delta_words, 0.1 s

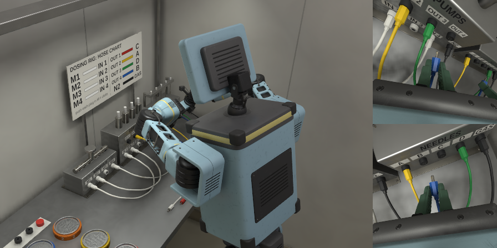R 9 1107 1938, -40 86 31, 60 -2 80, 15. L -89 1088 1752, -37 82 43, 30 -33 89, 15. Base. Camera 1218, 2 51 86, 100 -4 0

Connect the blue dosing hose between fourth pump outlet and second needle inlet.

R left 24 down 31 away 7 ccw 7 close 15 L left 15 down 12 away 26 tipaway 4 cw 6 tipright 1 close 15 B500500500
